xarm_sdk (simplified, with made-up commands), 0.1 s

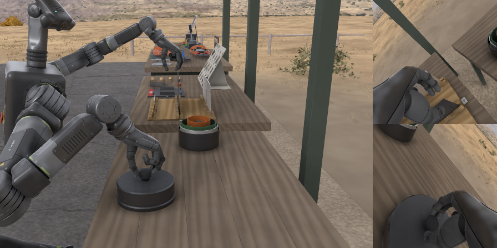R 277 -427 82, 0 0 -100, 100 0 0, 31, tips 15 23 124, 24 69 125, 7 69 125, -10 40 66, -21 39 60. L 638 218 252, 0 0 -100, -87 50 0, 27, tips 15 -25 124, 24 -68 125, 6 -68 126, -10 -40 66, -21 -39 60. Camera -15 -1311 511, 41 86 -30, 90 -43 -1
right.set_servo_cartesian([276.8, -426.7, 82.1, 179.9, 0.0, 90.1])
right.set_gripper_position(271)
right.move_thumb(15.4, 23.2, 124.2)
right.move_index(23.5, 68.7, 125.3)
right.move_middle(6.6, 68.9, 125.4)
right.move_ring(-9.9, 40.0, 66.3)
right.move_little(-21.2, 38.8, 59.6)
left.set_servo_cartesian([637.8, 217.6, 252.2, -179.9, 0.0, -120.0])
left.set_gripper_position(242)
left.move_thumb(14.5, -25.3, 124.5)
left.move_index(23.8, -67.6, 125.2)
left.move_middle(6.1, -67.8, 125.6)
left.move_ring(-10.2, -40.1, 65.8)
left.move_little(-21.2, -39.1, 59.8)

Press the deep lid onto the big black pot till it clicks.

right.set_servo_cartesian([276.6, -426.8, 79.7, 179.9, 0.1, 90.1])
right.set_gripper_position(218)
right.move_thumb(15.4, 27.6, 124.2)
right.move_index(24.1, 66.8, 124.9)
right.move_middle(6.6, 65.5, 125.4)
right.move_ring(-9.9, 39.8, 65.5)
right.move_little(-20.9, 38.8, 59.7)
left.set_servo_cartesian([637.9, 217.4, 252.2, -179.8, 0.0, -120.0])
left.move_thumb(14.7, -25.8, 124.5)
left.move_index(23.8, -67.5, 125.3)
left.move_middle(6.1, -68.0, 125.7)
left.move_ring(-10.2, -40.0, 65.8)
left.move_little(-21.2, -39.2, 59.1)
